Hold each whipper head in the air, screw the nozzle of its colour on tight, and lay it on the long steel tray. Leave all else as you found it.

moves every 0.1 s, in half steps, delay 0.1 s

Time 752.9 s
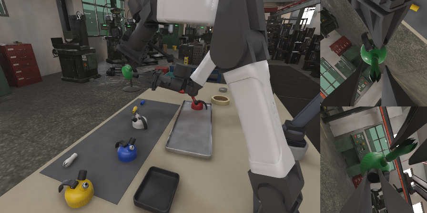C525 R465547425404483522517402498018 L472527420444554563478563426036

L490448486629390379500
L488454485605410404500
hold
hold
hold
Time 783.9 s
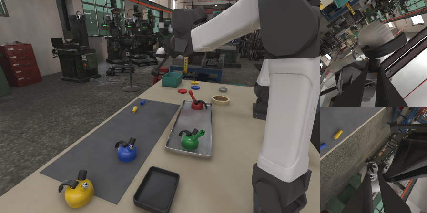C525 R511528439419545462498433426014 L508511435502495600435424497018

R483470505406484526500
R490474505419488524500
R495480502431490520500
R499490502448494515500 L502468501
R504500501461496507500
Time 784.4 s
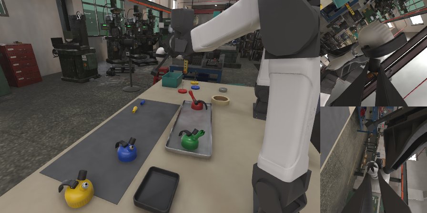C525 R509528440418513444507406466014 L507511435502494600436424497018

R516498497477496504500
R526490492490494505500
R526486492
R522486493
hold
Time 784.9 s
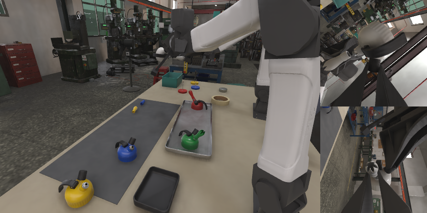C525 R511529439419506442509403478014 L507511435502494600436424497018

hold
hold
hold
R506492496508498501500 L500468500507500505500
R499496496517500500500 L498468499
R499502496529498498500
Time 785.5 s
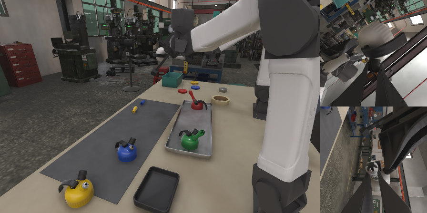C525 R511529439419505441510403477014 L507511435502494600436424497018

R499500497536498496500
R504494499544496495500 L498468499
R511496498547494494500
R518500496552494491500
R524504498555496488500
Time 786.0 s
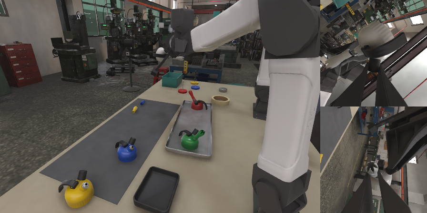C525 R510529439421518442508408461014 L507511435501495600436424497018

R527506501562498486500
R530506506569500487500
R531502509575500487500
R532498512578502485500
R528492510574502489500
